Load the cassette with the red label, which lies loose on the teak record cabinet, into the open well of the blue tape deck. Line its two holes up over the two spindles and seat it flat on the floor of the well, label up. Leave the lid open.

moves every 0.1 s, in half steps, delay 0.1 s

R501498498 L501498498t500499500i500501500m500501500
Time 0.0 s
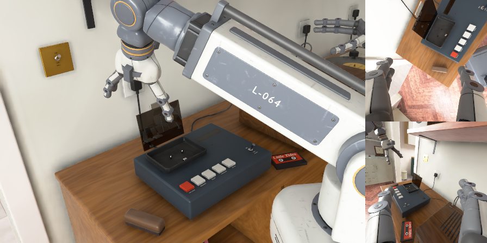C528 R595564484401511504502480598126t500425646i512574647m488574647e655559457 L471577418487590541588530462126t500575645i512426647m488426647e500532384

R503498499 L504498505t500495500i500505500m500505500
R504498500 L509498512500502500500i500505500m500505500
R510498503 L519496530498508503500t500495500i500505500m500505500
R515498506500502500500 L530494548496516507500t500496500i500504500m500504500
R520498510500504500500 L539492560493530512500t500496500i500504500m500504500
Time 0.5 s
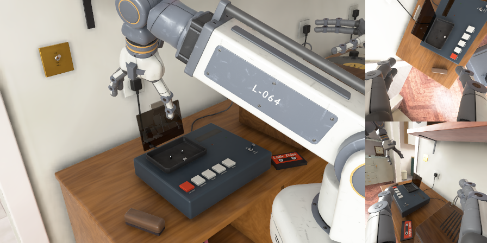C528 R596564485401511504502480598126t500425646i512574647m488574647e656559457 L473577422487591540586531459120t500569646i512432647m488432647e501532386

R523498512500506500500 L541494560489540514500t500500501i500501500m500501500
R524498514500508500500 L543498556488548516500t500497501i500503501m500503501
R524498514500508500500 L547500551488550516500t500499500i500500499m500500499
R523498512500506500500 L550504546486550515500t500498500i500502500m500502500
R520498510500506500500 L555506544486550515500t500495501i500505501m500505501
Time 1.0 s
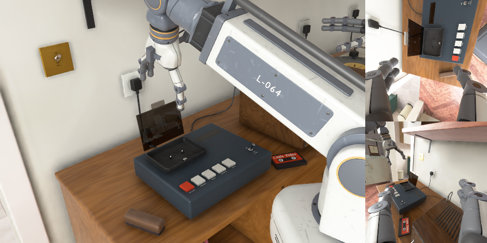C528 R602564489401512510507480598126t500425646i512574647m488574647e660559457 L484577437489593535559535427112t500565646i512436647m488436647e507531400

R515498506 L559512542485550514500t500500499i500499500m500499500
R511498504 L564516541486550512500
L570520539487552511500t500503499
L574522537488552509500
L577528534488552509500
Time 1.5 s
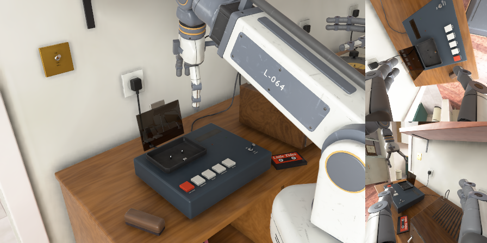C528 R605564490401512512509480597126t500425646i512574647m488574647e662559458 L500581448493596527517528405113t500565646i512436647m488436647e518532412

L580532534488552509500
L584536531489552507500
L585538529490552506500
L587540526492554505500
L588544524492554505500
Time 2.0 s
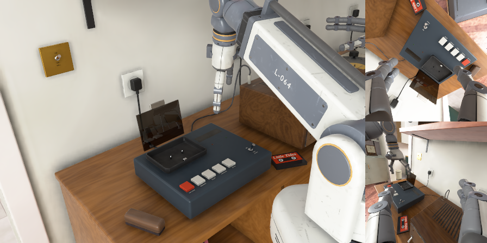C528 R605564490401512512509480597126t500425646i512574647m488574647e662559458 L521591456497598519470517406114t500566646i512436647m488436647e532538423

L587546522492552505500
L587548519492552505500
L588550517492554505500
L586552516495554504500
L582552514495554504500
